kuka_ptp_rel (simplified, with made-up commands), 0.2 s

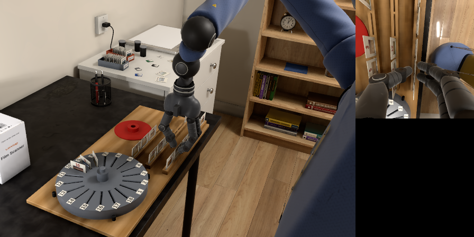R joints 124 26 -116 132 -63 15 2, 550 -61 69, 1 0 -100, -99 -17 -1, 10, tips 0 -17 176, 15 15 178, -15 16 178. Torso joints 460. Camera 64 755 700, 45 -74 -50, -83 -55 7

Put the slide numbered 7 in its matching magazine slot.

GRIP(1.5)
SET_thumb({thumb_x 0.0, thumb_y 2.0, thumb_z 0.0})
SET_index({index_x 0.0, index_y -2.0, index_z 0.0})
SET_middle({middle_x 0.0, middle_y -2.6, middle_z 0.0})
